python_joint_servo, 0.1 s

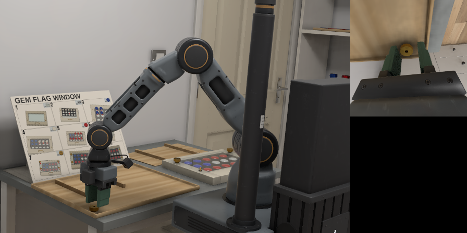R joints -54 32 108 0 40 136, 316 358 39, 0 -1 -100, -99 -16 0, 34. Torso joints 471. Base. Camera -876 1197 561, 72 -67 -18, -67 -74 7
arm.servo_j([-0.951, 0.561, 1.881, -0.006, 0.704, 2.365])
arm.gripper.move(0.034)
torso.move(0.471)
base.move(0.000, 0.000, 0.000)

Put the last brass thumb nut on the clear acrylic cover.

arm.servo_j([-0.947, 0.607, 1.850, 0.006, 0.691, 2.351])
